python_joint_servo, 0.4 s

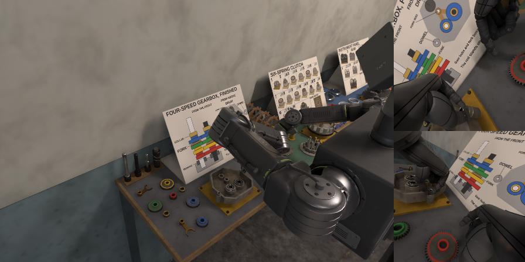R joints 51 63 -76 95 111 -40 -23, 467 -224 50, -27 33 -90, 77 64 0, 47, tips 13 -2 104, 12 80 105, 6 37 63, -8 34 55, -18 33 50. L joints 90 -11 -122 89 54 -81 108, 461 -89 65, 3 25 -97, -100 1 -3, 1, tips 13 -29 104, 13 -48 106, 6 -37 57, -8 -35 51, -18 -34 46. Torso joints 810. Base. Camera -58 611 825, 62 -54 -57, -64 -77 3
right.servo_j([0.894, 1.107, -1.331, 1.650, 1.934, -0.699, -0.400])
right.gripper.move(0.047)
right.move_thumb(0.013, -0.002, 0.104)
right.move_index(0.012, 0.080, 0.105)
right.move_middle(0.006, 0.037, 0.063)
right.move_ring(-0.008, 0.034, 0.055)
right.move_little(-0.018, 0.033, 0.050)
left.servo_j([1.567, -0.185, -2.136, 1.549, 0.945, -1.413, 1.877])
left.gripper.move(0.001)
left.move_thumb(0.013, -0.029, 0.104)
left.move_index(0.013, -0.048, 0.106)
left.move_middle(0.006, -0.037, 0.057)
left.move_ring(-0.008, -0.035, 0.051)
left.move_little(-0.018, -0.034, 0.046)
torso.move(0.810)
base.move(0.000, 0.000, 0.000)

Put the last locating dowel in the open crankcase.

right.servo_j([0.892, 1.106, -1.331, 1.647, 1.936, -0.698, -0.404])
right.move_thumb(0.013, -0.001, 0.104)
right.move_middle(0.006, 0.037, 0.062)
right.move_little(-0.017, 0.033, 0.050)
left.servo_j([1.559, -0.188, -2.140, 1.542, 0.940, -1.410, 1.878])
left.gripper.move(0.000)
left.move_thumb(0.014, -0.034, 0.103)
left.move_index(0.014, -0.043, 0.104)
left.move_little(-0.017, -0.034, 0.046)
torso.move(0.811)
